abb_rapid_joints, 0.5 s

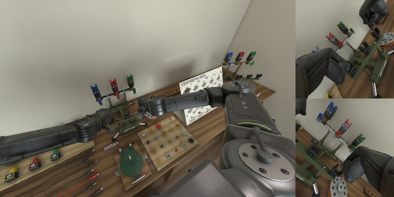R joints 71 65 -94 125 15 -61 84, 522 -229 994, 30 -1 -95, 95 -1 30, 0, tips 18 37 68, 15 38 104, 5 37 63, -8 34 56, -19 32 50. L joints 89 23 -112 108 21 -50 89, 531 -49 993, 26 -15 -95, -82 48 -30, 0, tips 18 -37 68, 15 -34 102, 5 -37 62, -9 -33 55, -19 -33 50. Torso joints 799. Base. Head -30 43. Camera 126 -45 1474, 63 -37 -69, -51 -86 0
T_ROB_R: MoveAbsJ [71.5,64.8,-94.3,124.9,14.7,-61.2,84.5], vmax, fine, tool0;
T_ROB_R: g_MoveTo 0.0;
T_ROB_R: Set_thumb [17.7,36.6,67.6];
T_ROB_R: Set_index [14.8,38.1,103.9];
T_ROB_R: Set_middle [5.1,36.7,62.6];
T_ROB_R: Set_ring [-8.2,34.1,55.8];
T_ROB_R: Set_little [-18.6,32.3,50.0];
T_ROB_L: MoveAbsJ [88.5,23.3,-111.7,107.5,20.9,-50.3,88.8], vmax, fine, tool0;
T_ROB_L: g_MoveTo 0.0;
T_ROB_L: Set_thumb [17.6,-36.6,67.6];
T_ROB_L: Set_index [15.5,-34.3,102.4];
T_ROB_L: Set_middle [5.3,-36.5,62.3];
T_ROB_L: Set_ring [-8.6,-33.5,55.2];
T_ROB_L: Set_little [-19.0,-32.6,50.2];
Set_torso [798.8];
Set_base [0.0,0.0,0.0];
Set_head [-30.4,43.1];

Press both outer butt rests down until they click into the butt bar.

T_ROB_R: MoveAbsJ [71.4,64.8,-94.3,124.8,14.6,-61.0,84.5], vmax, fine, tool0;
T_ROB_R: Set_thumb [17.7,36.8,67.6];
T_ROB_R: Set_index [14.1,39.2,104.2];
T_ROB_R: Set_middle [5.2,37.0,62.4];
T_ROB_R: Set_ring [-8.0,33.9,56.1];
T_ROB_R: Set_little [-18.2,32.3,50.0];
T_ROB_L: MoveAbsJ [87.8,23.2,-111.8,106.9,20.1,-50.0,88.9], vmax, fine, tool0;
T_ROB_L: Set_thumb [17.6,-36.7,67.3];
T_ROB_L: Set_index [13.0,-38.1,103.5];
T_ROB_L: Set_middle [5.3,-36.5,62.2];
T_ROB_L: Set_ring [-8.6,-33.5,55.1];
T_ROB_L: Set_little [-19.0,-32.6,50.1];
Set_base [-0.1,0.0,0.0];
Set_head [-30.3,43.1];
